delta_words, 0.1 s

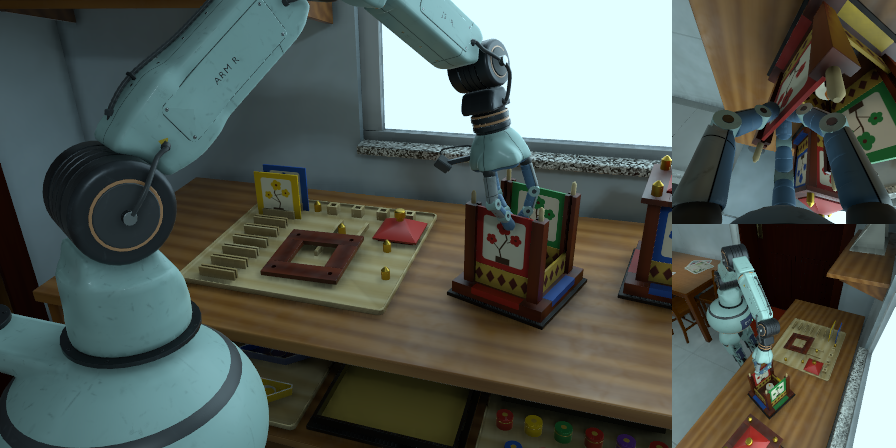R 260 489 963, 21 95 -23, 66 3 75, 4, tips 0 -14 147, 7 4 146, -8 4 146. Base. Camera 660, -3 45 89, 100 6 0

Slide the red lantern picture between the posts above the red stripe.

R right 0 open 19t500489499i513507500m488507500
